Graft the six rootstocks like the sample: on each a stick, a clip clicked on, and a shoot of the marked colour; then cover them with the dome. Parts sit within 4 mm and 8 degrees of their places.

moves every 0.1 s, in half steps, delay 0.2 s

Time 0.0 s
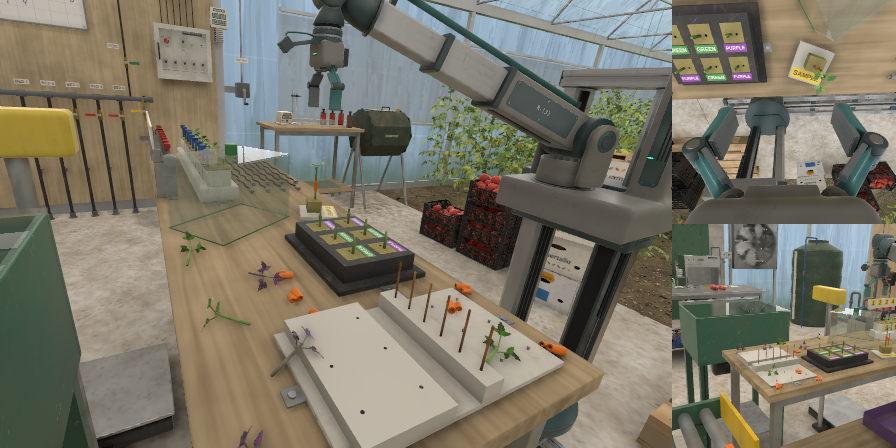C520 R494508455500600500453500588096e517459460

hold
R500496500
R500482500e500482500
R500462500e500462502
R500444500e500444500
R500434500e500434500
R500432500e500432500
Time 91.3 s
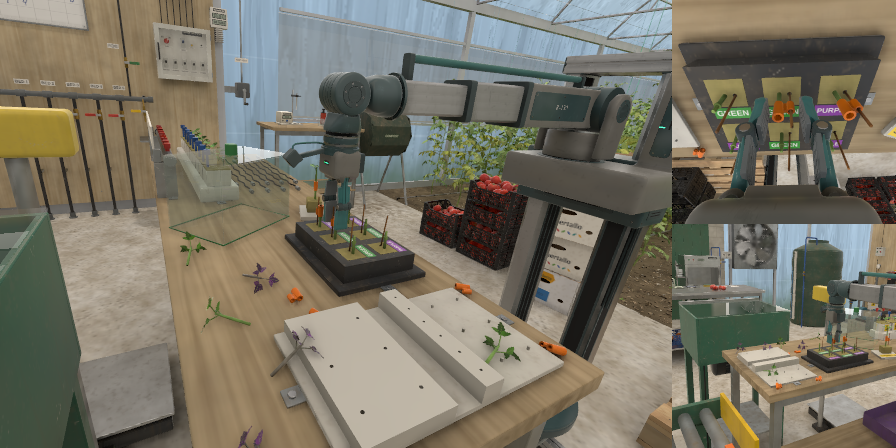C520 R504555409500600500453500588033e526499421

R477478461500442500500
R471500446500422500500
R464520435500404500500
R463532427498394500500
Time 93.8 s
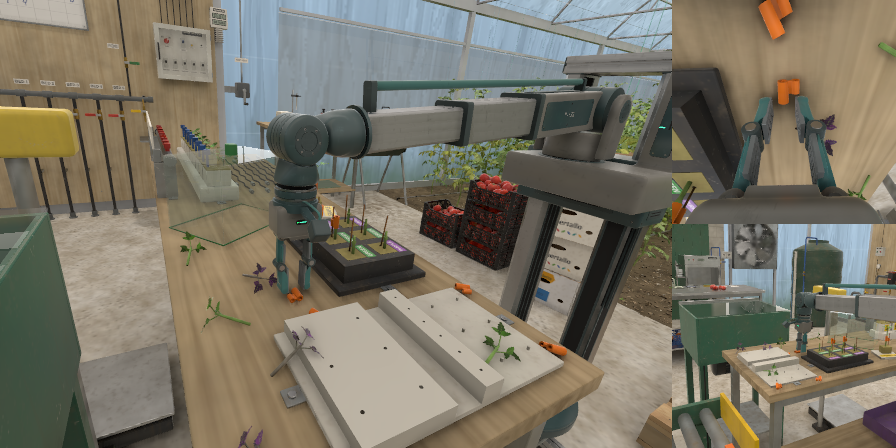C520 R488573376501600497412500453024e508514391

hold
R500502500500500500485
hold
hold
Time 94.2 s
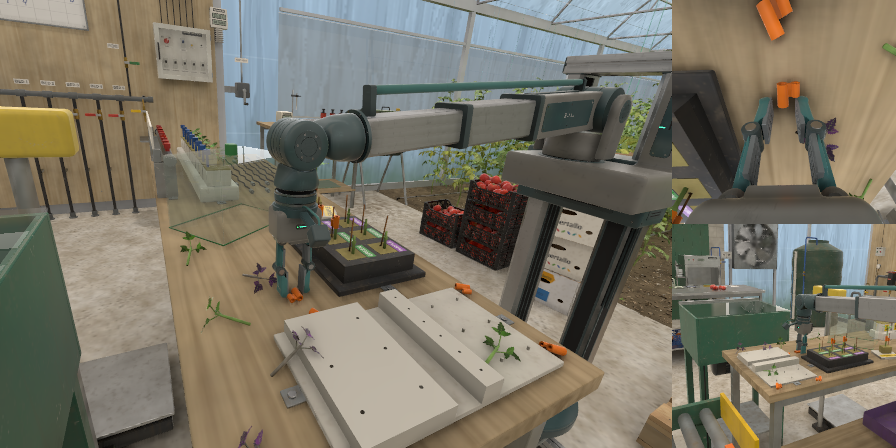C520 R488574376501600497412499453024e508515391

hold
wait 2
R508470503507498507497
R515440508516494514500
R532414514529488528500
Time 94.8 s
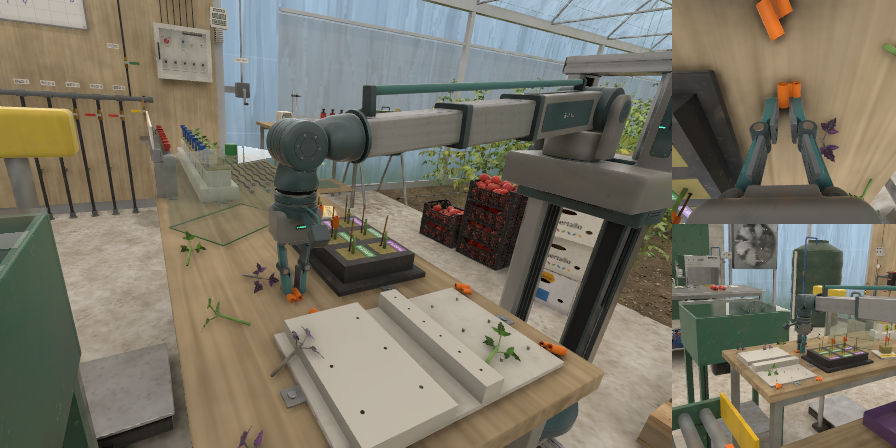C520 R488574376501600498412499453011e509514391

R548406520541484540500
R571416531556480551500
R592430536569478561500
R614452543576478566500
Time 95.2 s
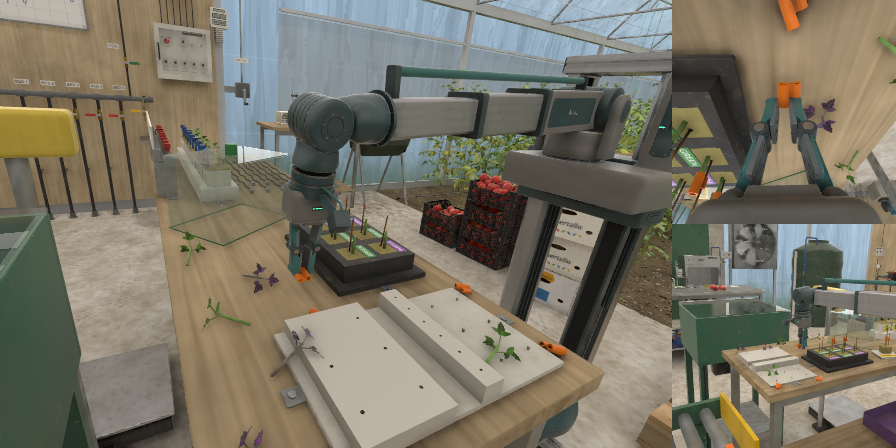C520 R493562378485598513416494446011e525504385

R627472546580480567500
R637488550584484567500
R639496550584486565500
R635500551583490563500
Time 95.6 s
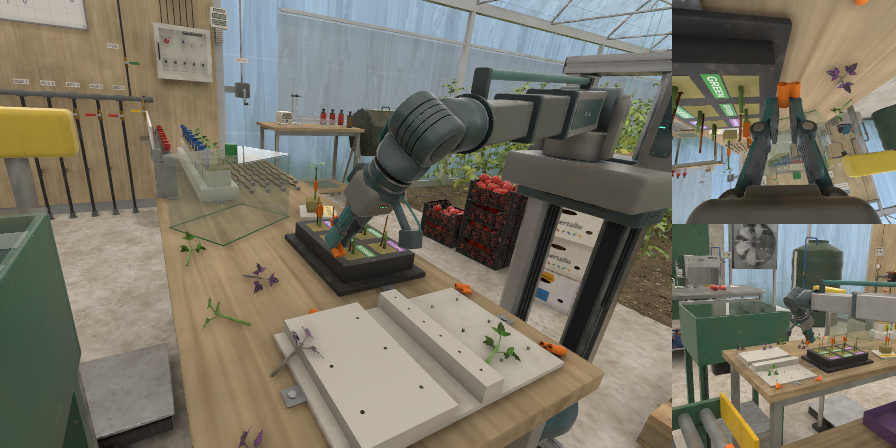C520 R511555385451574545426491434011e561513377

R627504550575492558500
R605512546562496550500
R582518539549498541500
R553524527533500526500
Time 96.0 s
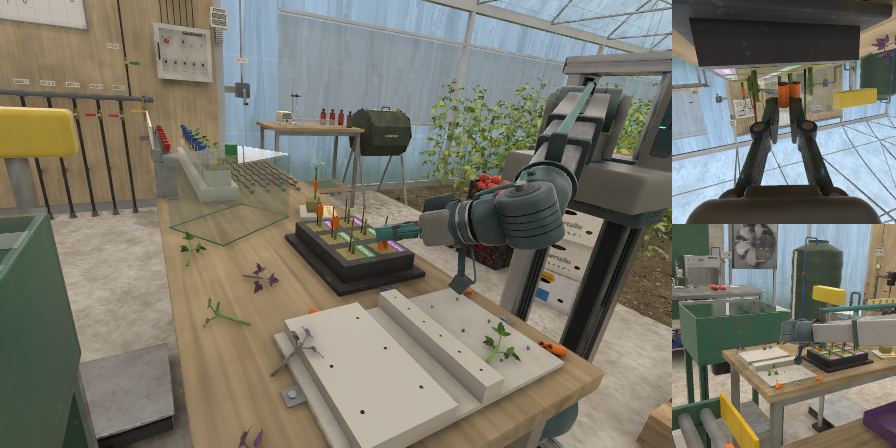C520 R532555394429529565432497427011e589535377

R530524516518500514500
R513518508
hold
hold
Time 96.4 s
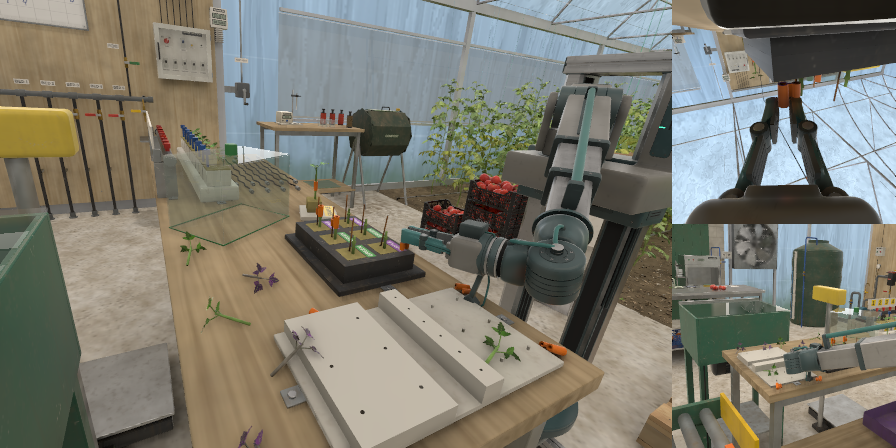C520 R541559398426506567433500426011e596547380

R500502500
hold
hold
R500500500500500500522
hold
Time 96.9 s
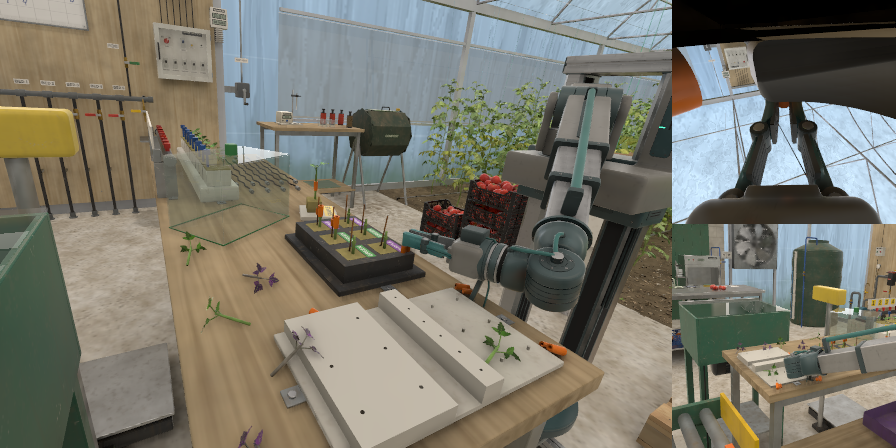C520 R541560398426505567433500426011e596548380

hold
hold
hold
hold
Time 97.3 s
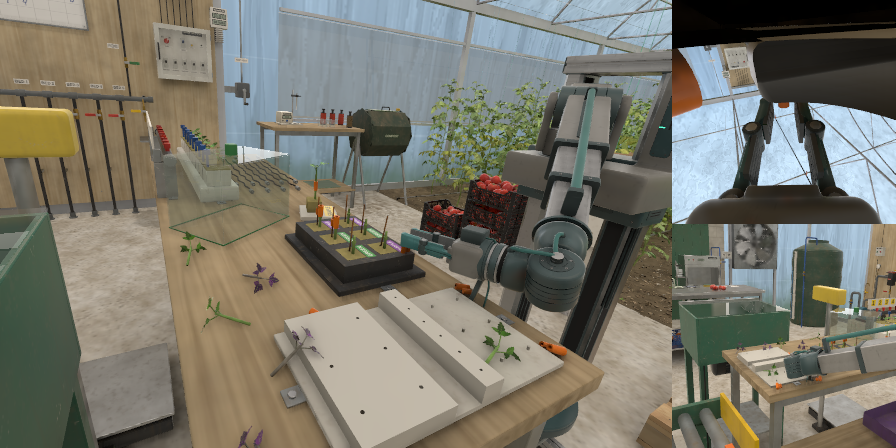C520 R541560398426505567433500426033e596548380

R498498502487502488500
R494496503464502465500
R492492503443502444500
R494492503428502430500
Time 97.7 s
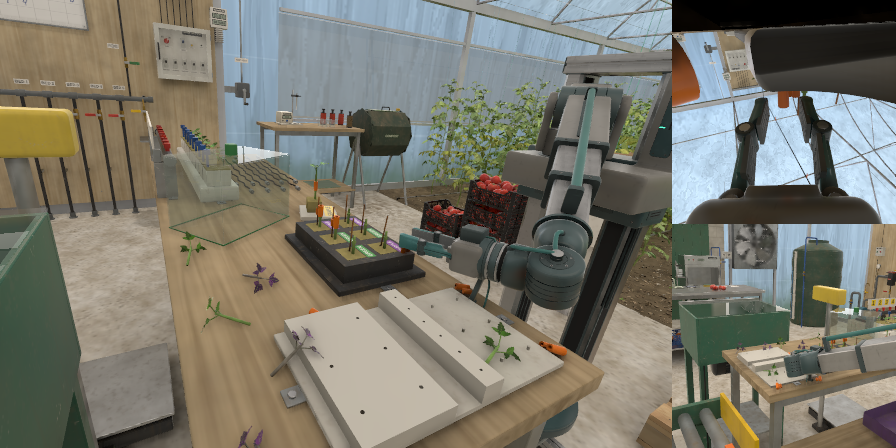C520 R541559398427514567432500426033e595543380

R496492501423502426500
R496494499421502423500
R496498498421502423500
R495500495419504423500
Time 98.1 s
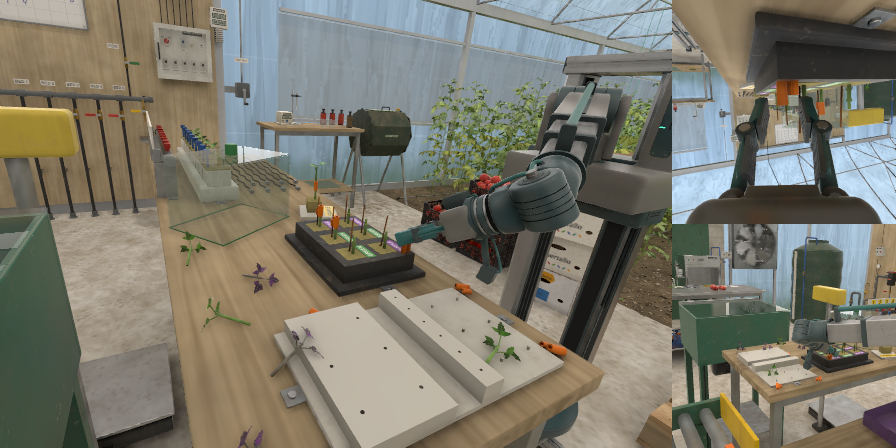C520 R539558399441558556431498428033e589524386

R494504497421504421500
R494506497421506421500
R494504497434504433500
hold
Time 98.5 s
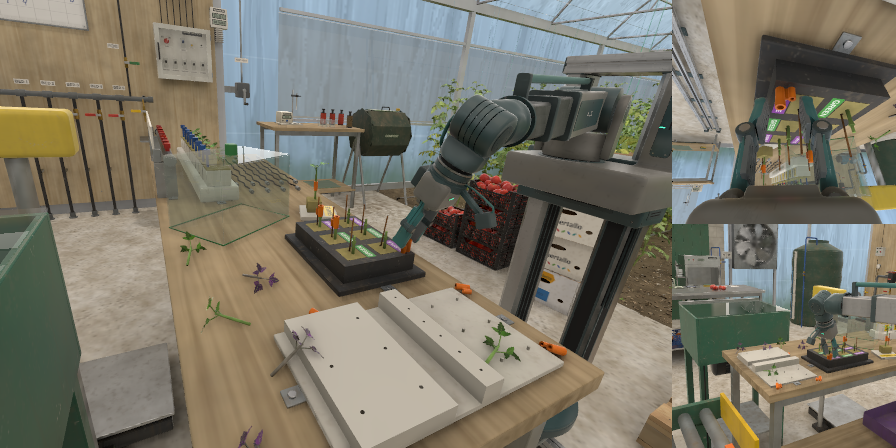C520 R538559399481596519428499431033e568503405

R498498498478502479500
R502500498
hold
hold
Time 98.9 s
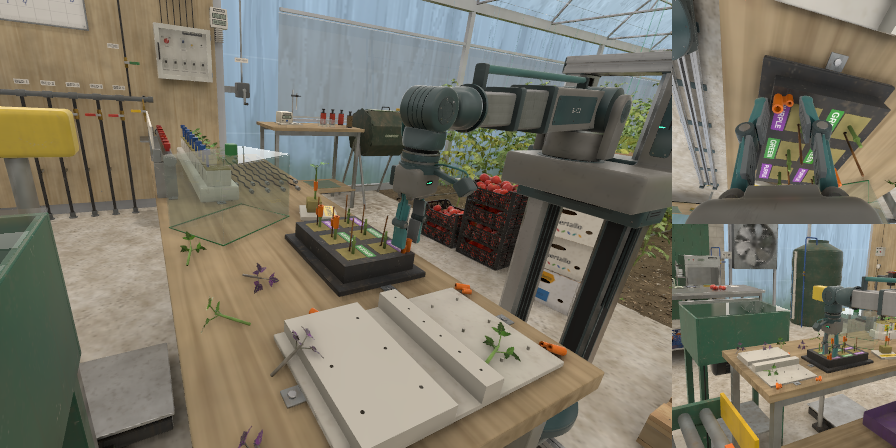C520 R538559399499600501427500432033e559501413

hold
R502510500498504500500
R502520500498506500500
R502522500498506500500
R502518500
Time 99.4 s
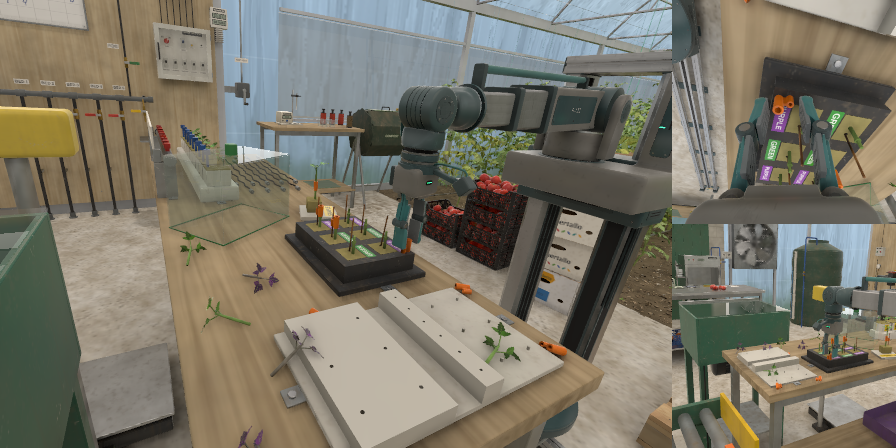C520 R538559399500600500426500432033e558502414

R500510500500502500500
hold
hold
R500500500500500500487
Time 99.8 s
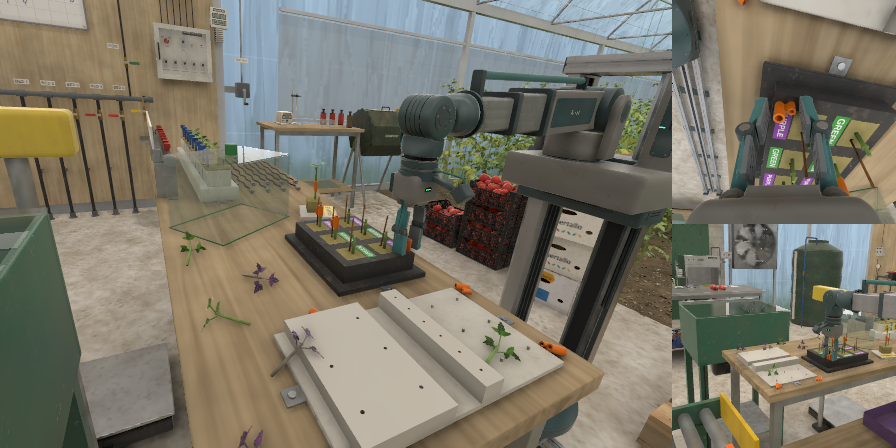C520 R538563399500600499425500434033e559504414

R500500500
hold
hold
hold
hold
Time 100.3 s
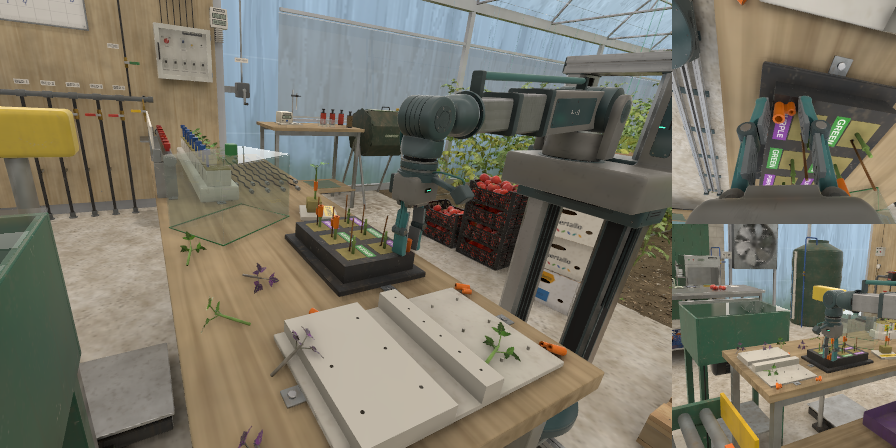C520 R538563399500600499425500434023e559504414

hold
R500500500500500500496
hold
hold
hold
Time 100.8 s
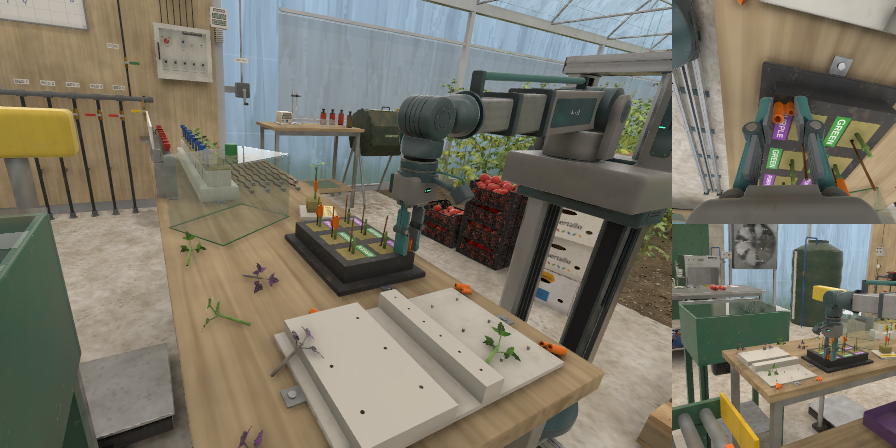C520 R538563399500600499425500434022e559504414

hold
R490476497500522500500
R481454494500546500500
R467438492500574500500
R459436491500594498500
R451442490502608498500
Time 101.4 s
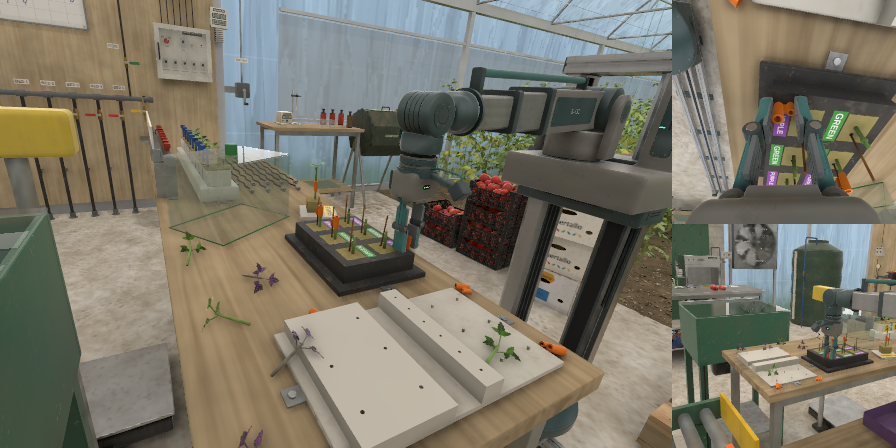C520 R537560398500600499419500442022e558502414

R447450491502616500500
R442458493502620500500
R442464493500622500500
R440470494500624500500
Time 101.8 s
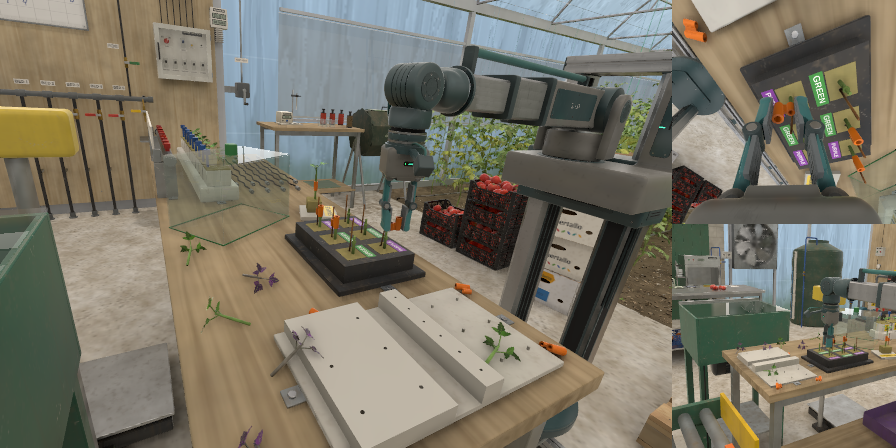C520 R529550397500600500400500501022e548492411

R438474494500622500500
R438482492500616502500
R442490493500604502500
R459496493500574502500
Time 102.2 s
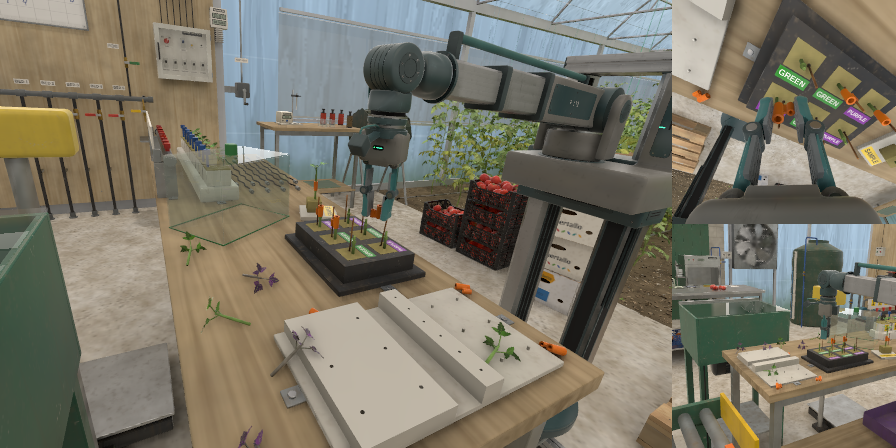C520 R521545396500600500417500556022e541489410

hold
hold
hold
hold
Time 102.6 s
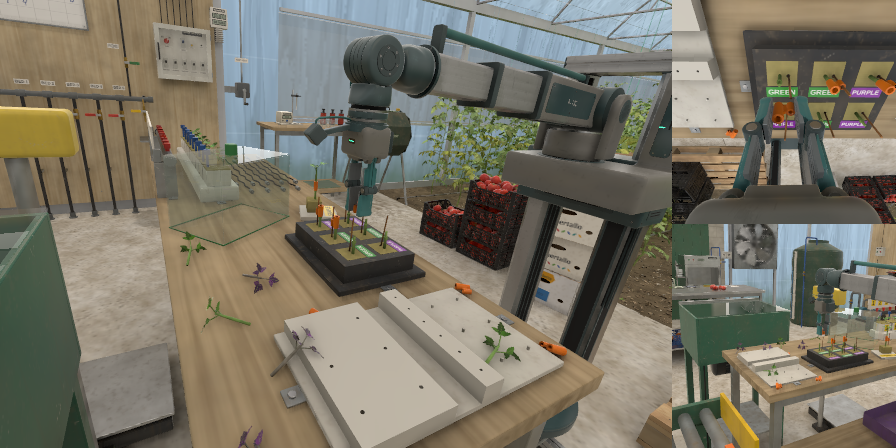C520 R513544395499600500452500588022e535488408

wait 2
R500504500502500498500
R500510502
R500514502
R500516500
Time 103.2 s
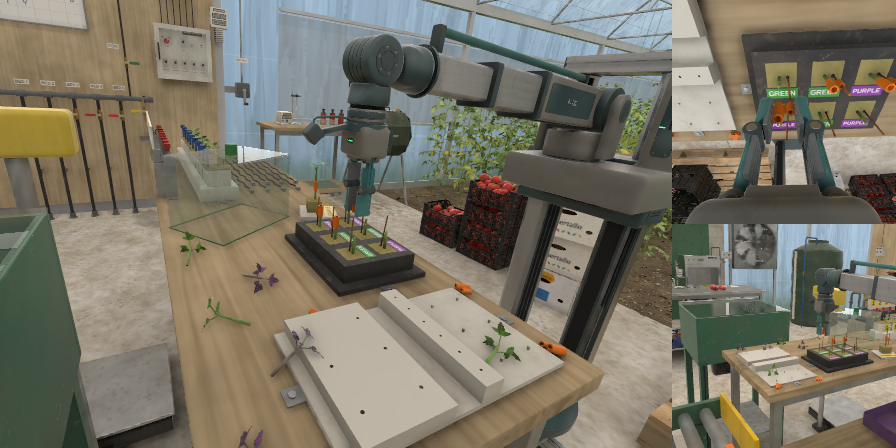C520 R513544395500600501453499588022e534489408

R500514500
R500514500
R498516500
R498516500
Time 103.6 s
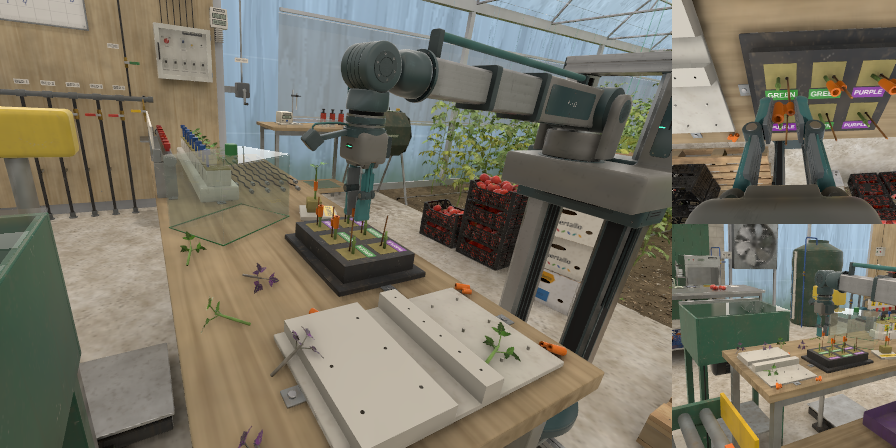C520 R513546395500600501453499588022e534491408

R498516498
R498516498
R498516498
R498516498
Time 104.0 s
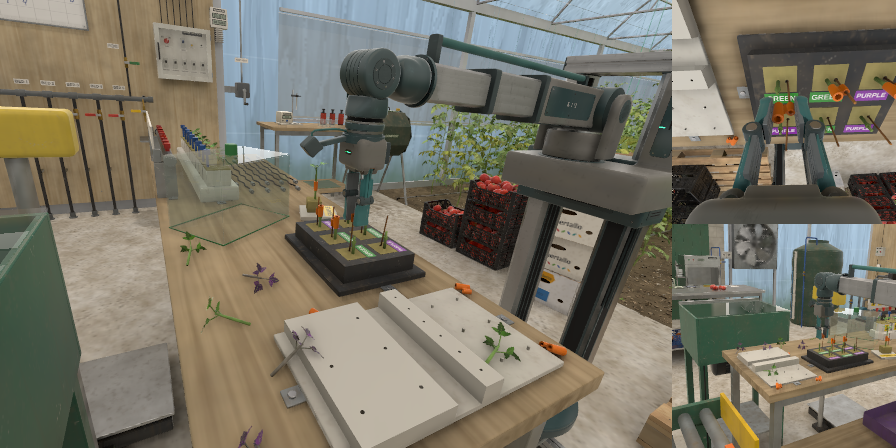C520 R513549395500600501453499588022e534493407

R498516498
R498514498
R498514498
R500516500500500498490
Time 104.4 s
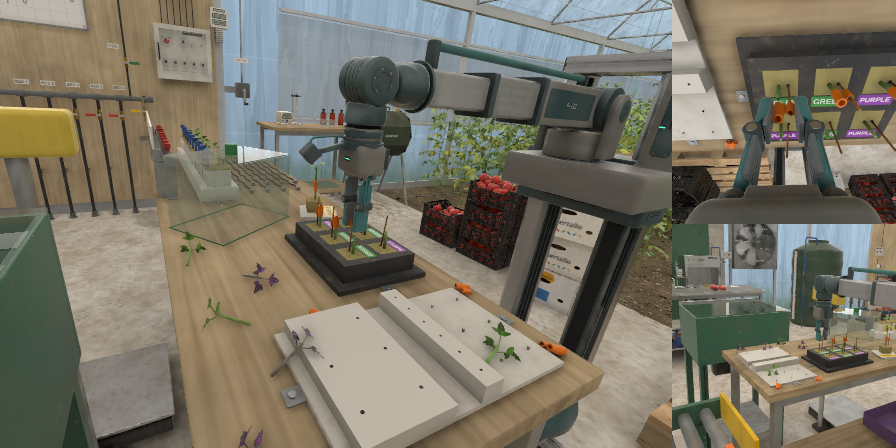C520 R512552394500600501453499588022e534495407

R500516500
R500516500
R500516500500500500500
R500516500
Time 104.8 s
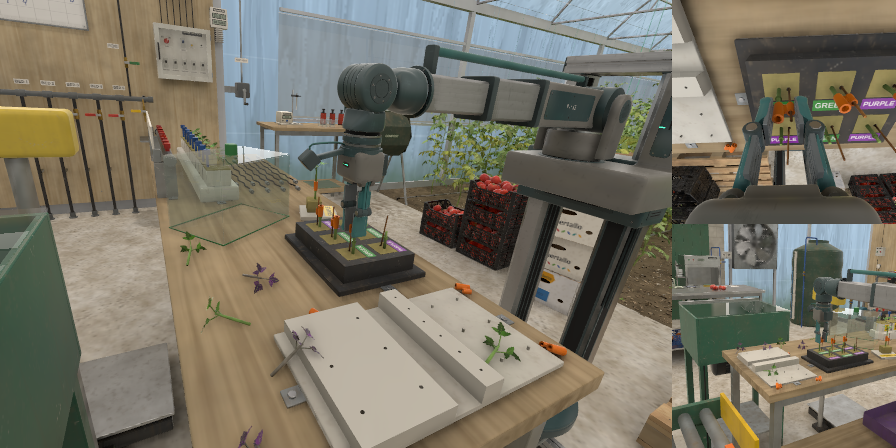C520 R512554394501600501453499588022e533497407

hold
R500506500
hold
hold
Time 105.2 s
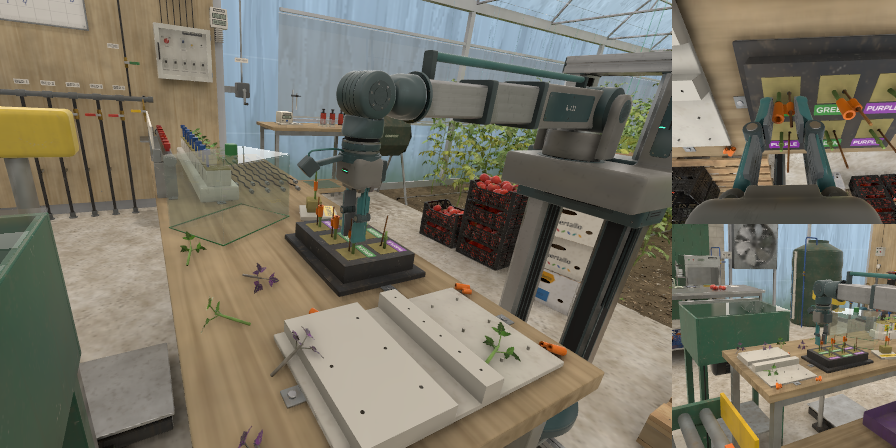C520 R512556394500600501453499588022e533499407

hold
R500504500
R500508500
R500510500
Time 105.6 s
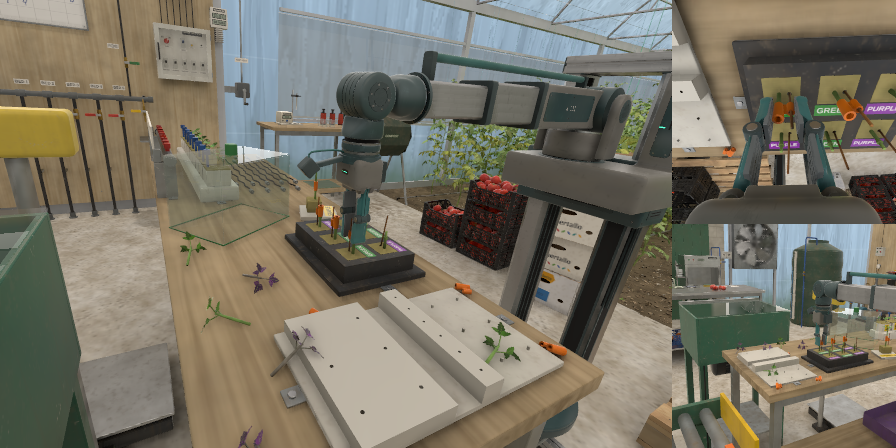C520 R512556394501600501453499588022e533499407

R500514500
hold
hold
hold
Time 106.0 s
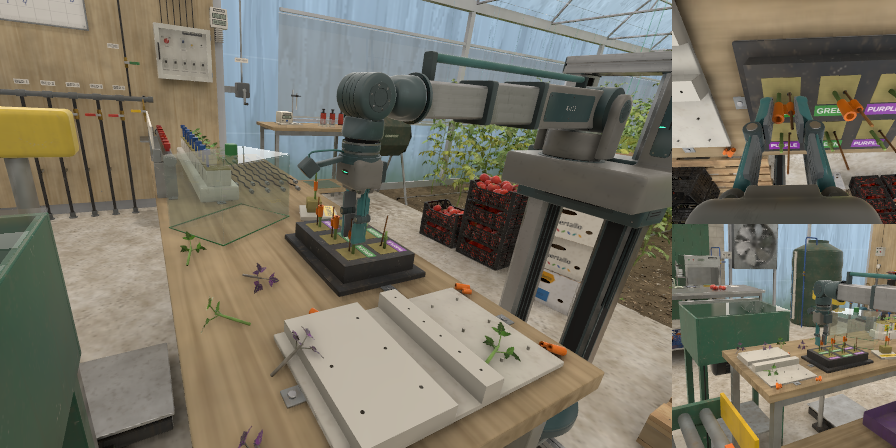C520 R512557394500600501453499588022e533499407

hold
R502506502
R502500502
R502496502
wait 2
